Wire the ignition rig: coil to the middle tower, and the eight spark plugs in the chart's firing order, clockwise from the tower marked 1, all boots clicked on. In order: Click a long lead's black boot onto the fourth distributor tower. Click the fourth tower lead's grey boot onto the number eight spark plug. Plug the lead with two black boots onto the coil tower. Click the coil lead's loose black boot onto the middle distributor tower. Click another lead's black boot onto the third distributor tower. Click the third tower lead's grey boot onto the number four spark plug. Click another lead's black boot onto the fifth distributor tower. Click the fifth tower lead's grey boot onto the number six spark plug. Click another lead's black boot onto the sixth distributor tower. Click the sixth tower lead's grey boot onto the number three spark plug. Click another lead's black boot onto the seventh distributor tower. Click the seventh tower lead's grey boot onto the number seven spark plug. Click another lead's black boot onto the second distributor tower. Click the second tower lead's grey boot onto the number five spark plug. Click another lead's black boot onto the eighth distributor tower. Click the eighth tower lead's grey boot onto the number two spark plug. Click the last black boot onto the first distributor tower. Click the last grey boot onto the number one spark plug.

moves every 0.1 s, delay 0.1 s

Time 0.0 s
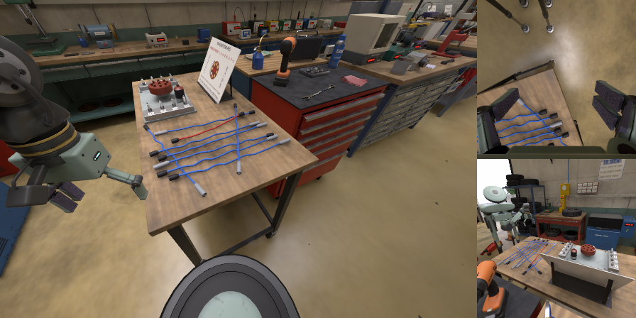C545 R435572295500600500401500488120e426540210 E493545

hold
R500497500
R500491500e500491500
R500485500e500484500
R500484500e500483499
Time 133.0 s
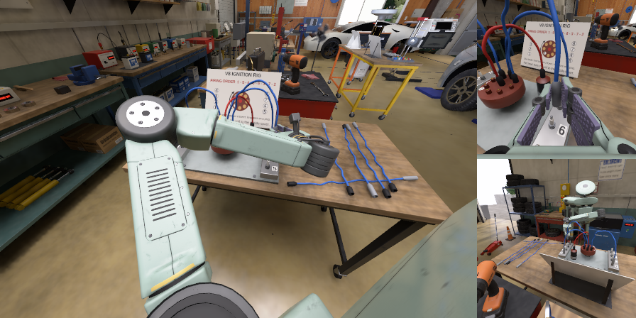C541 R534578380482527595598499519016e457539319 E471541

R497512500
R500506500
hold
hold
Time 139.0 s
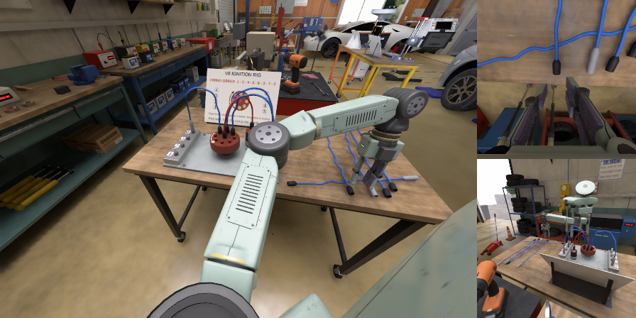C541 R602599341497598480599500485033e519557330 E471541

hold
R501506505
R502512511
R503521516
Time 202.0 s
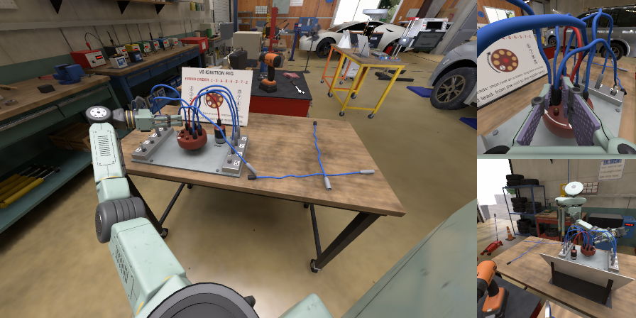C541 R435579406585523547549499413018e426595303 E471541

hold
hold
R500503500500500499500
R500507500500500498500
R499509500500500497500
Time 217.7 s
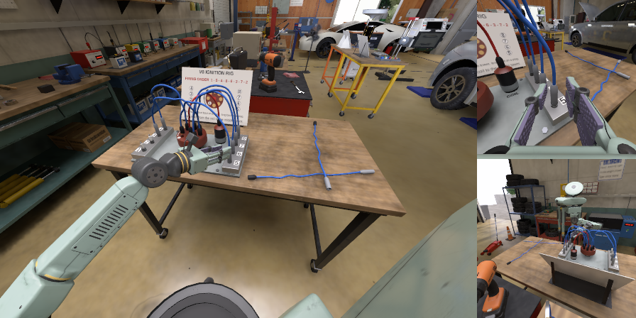C541 R485587365567529568571500430033e405598245 E471541

R516481491489522515500
R521485496489525518500
R523487501490527520500
R524489505491527520500
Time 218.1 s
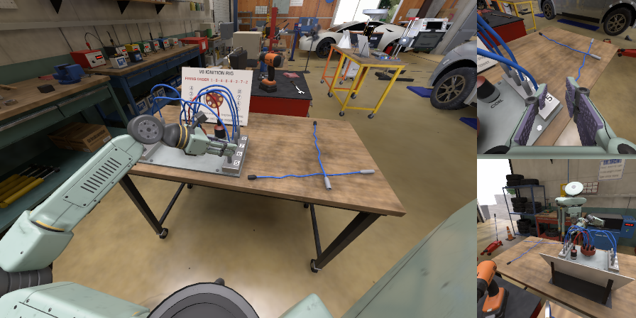C541 R492580361574555538545501411033e404582261 E471541

R523491509493527521500
R521492512496527521500
R520493515498525520500
R517494516499523519500
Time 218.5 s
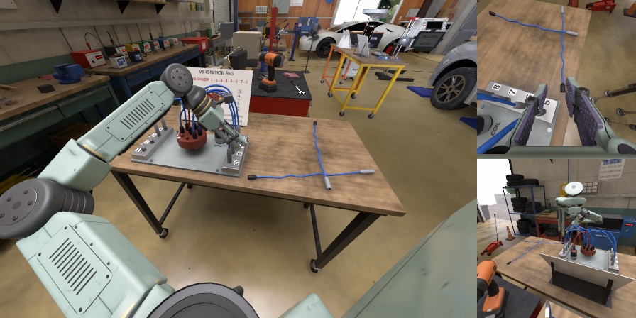C541 R501575366562579503504500400033e416563290 E471541

R514495515501519516500
R509497511502513511500
R505499507501507506500
R502500504501503503500
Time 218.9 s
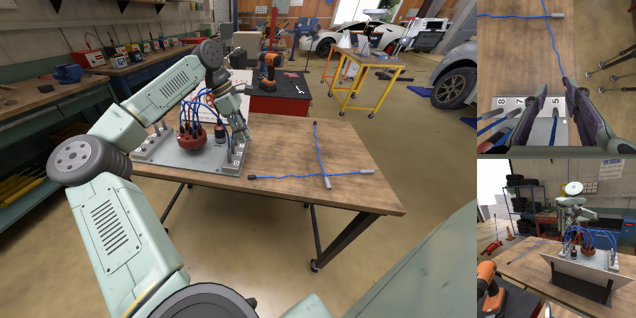C541 R506573371543590490479499402033e432552307 E471541

hold
hold
hold
B504497496
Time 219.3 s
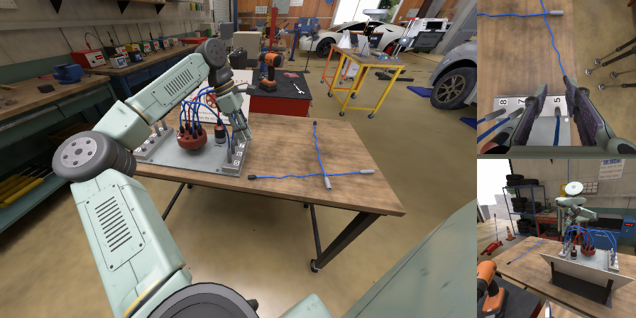C541 R507574372542590490477499403033e434551308 E471541

B513490487
B523482476
R501503503499500500500 B532474466
B539468458
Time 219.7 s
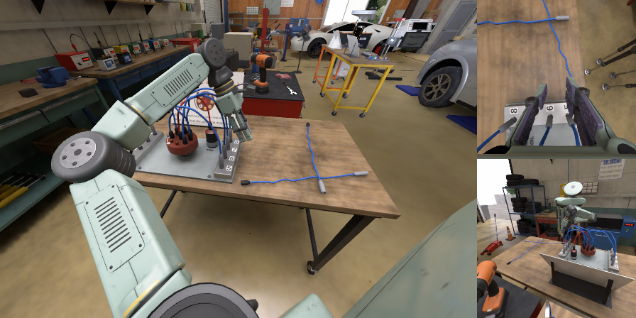C541 R507573372542590490478500403033e432551305 E471541

B543464453
B547460449
B547460450
B545462451
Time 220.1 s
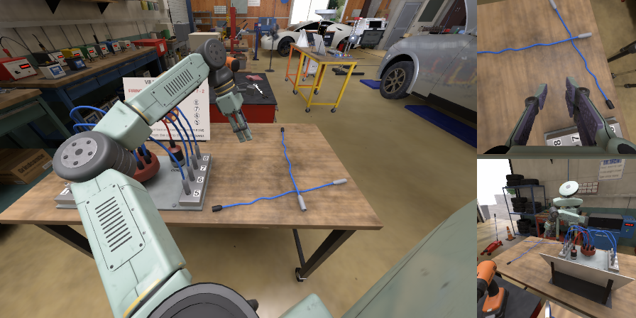C541 R507574372542590489478499403033e431551303 E471541

B541466455
B535471462
B527477471
B519485479
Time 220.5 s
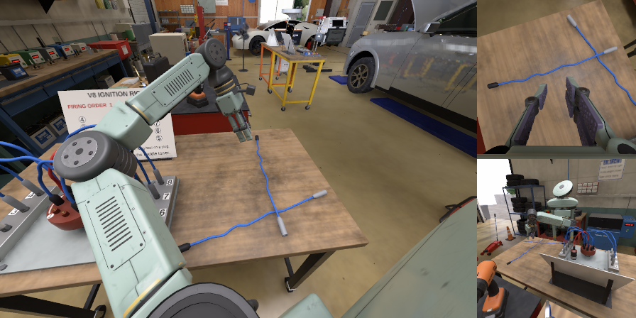C541 R507574372542590489478499403033e432551305 E471541

B510493489
hold
hold
R500499499
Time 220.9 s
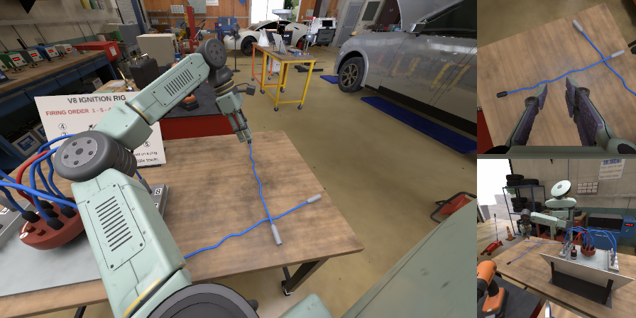C541 R506574372542590489478499403033e434551309 E471541

hold
hold
hold
R501503505501504502500
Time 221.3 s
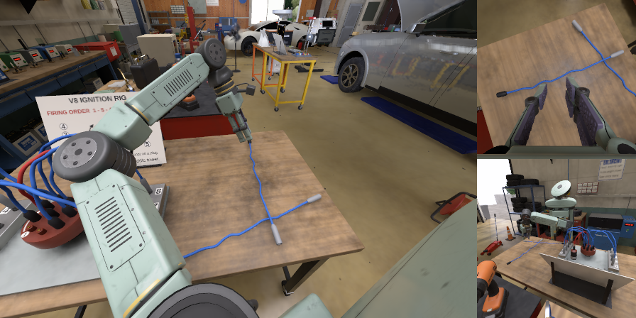C541 R506574372542590489478499403033e434551308 E471541

R502507513501509504500
R503512523503517508500
R504516532505524511500
R506519539508529513500
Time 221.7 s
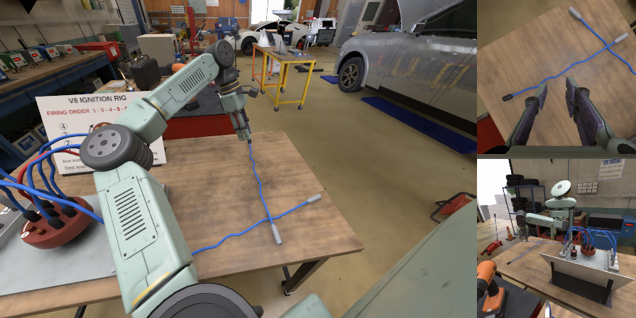C541 R507577379532594485460499409033e441551314 E471541

R506522543510532513500
R506523544512533512500
R506523545514533511500
R506522546515532509500
